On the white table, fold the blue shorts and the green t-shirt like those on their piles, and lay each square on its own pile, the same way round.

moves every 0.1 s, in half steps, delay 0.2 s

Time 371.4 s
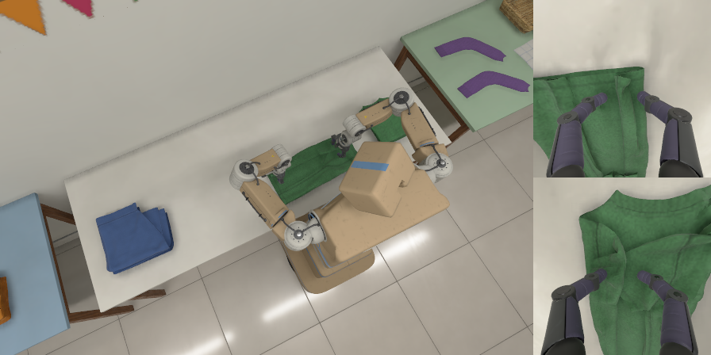C571 R581867413492598517543519411044t500469646i500531646e629772419 L505869380493599514457485589044t500530646i500470647e474770343

R505484488491500495500t500501500 L508482488490500496500e506486505
R506480490491500495500t500504500i500495500 L506478487493500496500e500482500
R505474488493500496500 L505470486494500498500e495482496
R506474487493500496500t500504500 L506466484494500498500e498484496
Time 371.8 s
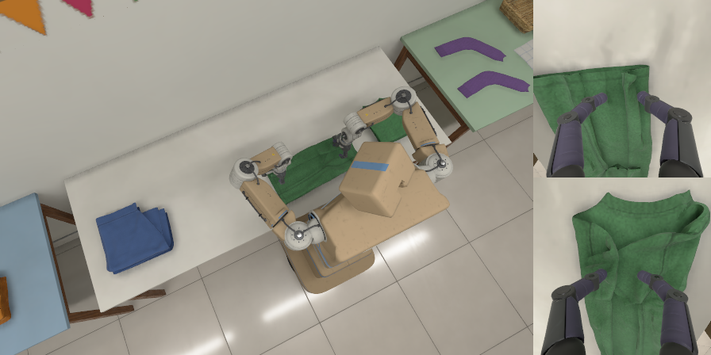C571 R583864410496599510543511410044t500470646i500531646e630770419 L506865377496600507457492590044t500530646i500470647e474767343

R506472487493500496500t500504500i500496500 L505464486494500498500e497480495
R505470488493500496500t500504499i500495499e497468497 L503464487494500498500e498476496
R506472487493500496500t500512497i500483495e495464496 L505466486493500496500
R505478491494500498500t500504499i500493498 L505472488
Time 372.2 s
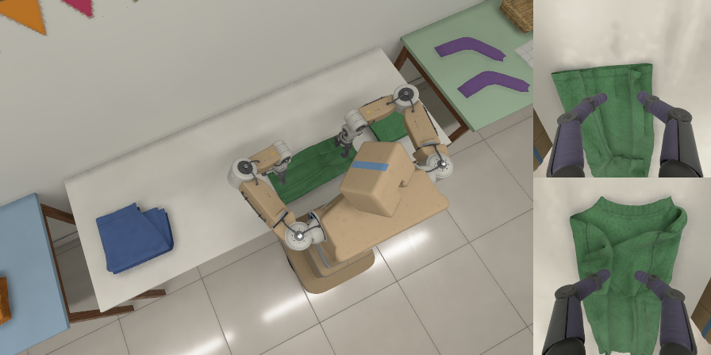C571 R584859408498600504543505410035t500474646i500526646e630766419 L507859374498600503457496590044t500530646i500470647e473762342

R502490494t500510497i500485495
Rt500494502i500508503
hold
Rt500494503i500510504 Lt500501500i500499500
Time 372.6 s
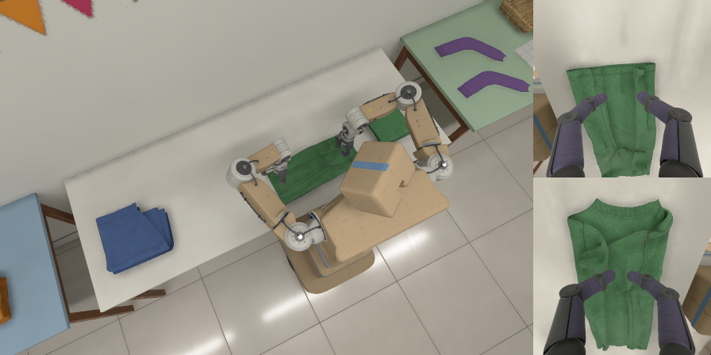C571 R584855406500600500543500410015t500482644i500514643e630761419 L508854372500600500457500590044t500530646i500470647e473759341

R500498500500508500500t500492501i500510501 L503498503500508500500t500513500i500487500
R498500506500520500500 L505500510500522500500t500523500i500477500
R495502509500528500500i500506500 L507502514500530500500
R495502509500530500500 L507502517500532500500
